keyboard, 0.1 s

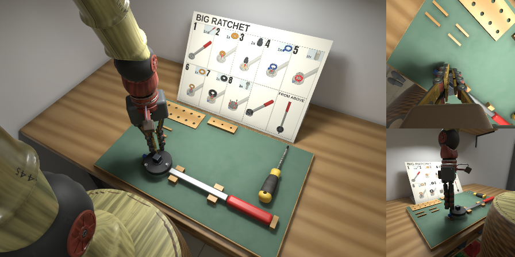R -135 589 460, 0 100 -1, 97 0 23, 7. Camera 654, -4 75 66, 100 6 0

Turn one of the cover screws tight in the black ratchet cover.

> d2 e13 x7
